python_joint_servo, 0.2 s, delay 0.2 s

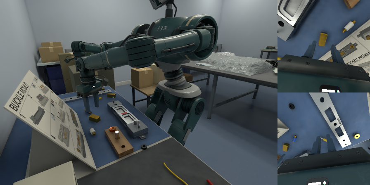R joints 63 58 -61 104 78 -99 -118, 448 -297 933, -1 1 -100, -34 -94 0, 19. L joints 85 9 -100 79 -93 79 13, 474 -12 876, 1 1 -100, 85 52 1, 48. Torso joints 397. Base. Camera 590 645 1188, -46 -81 -36, -86 50 -3
right.servo_j([1.103, 1.008, -1.065, 1.816, 1.366, -1.726, -2.063])
right.gripper.move(0.019)
left.servo_j([1.487, 0.156, -1.740, 1.384, -1.632, 1.384, 0.220])
left.gripper.move(0.048)
torso.move(0.397)
base.move(0.000, 0.000, 0.000)

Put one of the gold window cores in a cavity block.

left.servo_j([1.410, 0.130, -1.785, 1.340, -1.687, 1.316, 0.213])
